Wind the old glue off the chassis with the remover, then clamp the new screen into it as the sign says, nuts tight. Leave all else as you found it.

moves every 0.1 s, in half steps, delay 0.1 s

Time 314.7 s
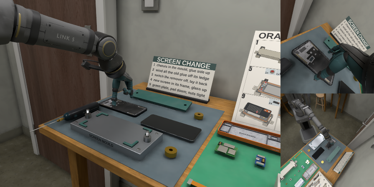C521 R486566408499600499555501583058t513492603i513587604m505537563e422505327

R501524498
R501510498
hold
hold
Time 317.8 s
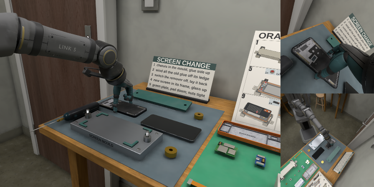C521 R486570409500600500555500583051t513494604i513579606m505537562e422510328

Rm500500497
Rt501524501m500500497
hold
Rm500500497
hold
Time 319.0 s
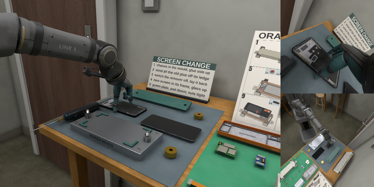C521 R486570409500600499555501583052t513494605i512579606m505537557e422510328

Ri500504500
R501514498t500504501i501500500m500500505
Rt500515503i501490501m500500504
Rt501525503i502480500m500500501
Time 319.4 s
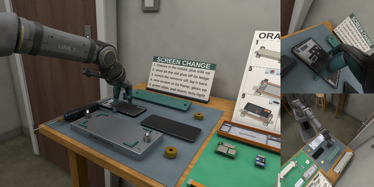C521 R486571409500600500555500583053t513493604i512579607m505537558e422510328

Rt501528503i502477500m500500497
Rt501527502m500500497
Rm500500497
Rm500500497
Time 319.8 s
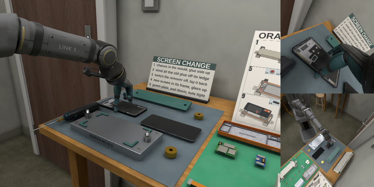C521 R486570409500600500555500583049t513496605i512579607m505537558e422511328

Rt500524502
hold
Rm500500498
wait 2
R499510497t500512502i500488501
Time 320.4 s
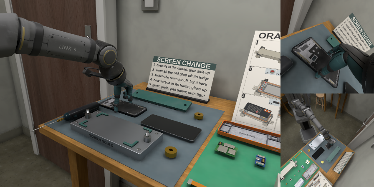C521 R486570409500600500555500583049t513497605i512579607m505537554e422511328

R499506497t500499500i500499500m500500501
R499504497i500501500
Rt500499500i500502500
hold
R499506497
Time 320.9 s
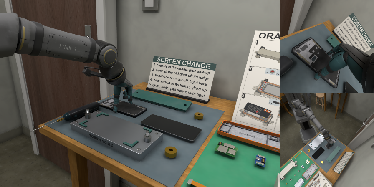C521 R486570409500600499555501583052t512494605i512580606m505537554e422511328

R499510497
R499514497
R501516498i501501500
Rt500504501m500500508
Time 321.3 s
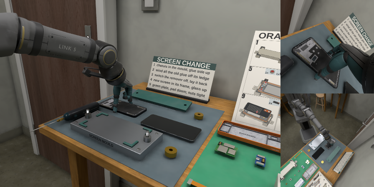C521 R486571409500600499555501583053t512494605i512581606m505537555e422510328

Rt500514503i501491502m500500506
Rt501524503i501481502m500500502
Rt501527502i501477501m500500497
Rm500500497
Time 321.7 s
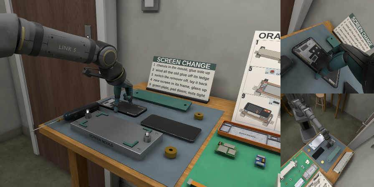C521 R486571409500600500555500583050t512496605i512579607m505537559e422511328

Rm500500497
Rt502524502
Rm500500498
Rm500500498
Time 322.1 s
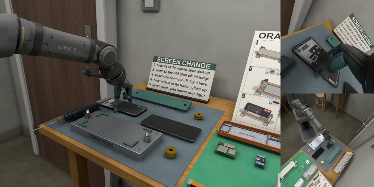C521 R486570409500600500555500583049t512497605i512580606m505537556e422511328

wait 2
R499504497499500502500m500501498
R501494498500500500500
R501486498
R501478498
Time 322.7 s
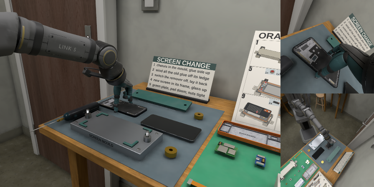C521 R486570409500600500555500583049t513497605i512579607m505538553e422509328

R499460497
R499442493499500502500
R500430470
R501436442497500503500
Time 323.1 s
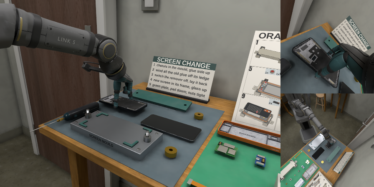C521 R486565409500600500555500583049t513497605i512579607m505538553e422506327

R501456407
R499478386
R500492374500500500500
R499498371
